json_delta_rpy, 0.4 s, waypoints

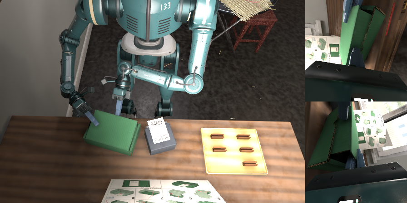R 445 -207 90, 66 72 -22, 30 2 95, 7. L 389 -116 99, 73 -13 -67, -66 12 -74, 0. Base. Camera 814 25 939, -51 2 -86, -5 100 5

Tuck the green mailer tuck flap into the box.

{"right": {"position": {"x": -1.3, "y": 1.4, "z": -3.2}, "rotation": {"roll": -0.4, "pitch": 0.4, "yaw": 0.5}, "grip": 0.00}, "left": {"position": {"x": 19.8, "y": -0.3, "z": 38.9}, "rotation": {"roll": -0.3, "pitch": 0.2, "yaw": -0.1}}, "base": {"forward": 0.0, "left": -0.1, "turn_left": 0.0}}
